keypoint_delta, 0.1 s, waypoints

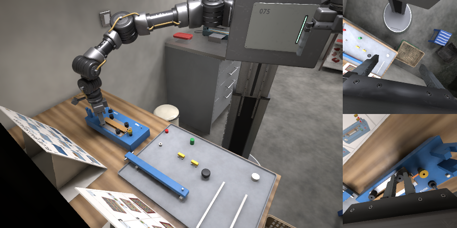R -356 626 721, 0 100 0, -48 0 88, 20. L 458 249 585, 0 100 0, 96 0 -30, 110. Camera 714, -2 64 77, 100 2 0

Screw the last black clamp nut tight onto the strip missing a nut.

R500500502475500516524500485 L501500500
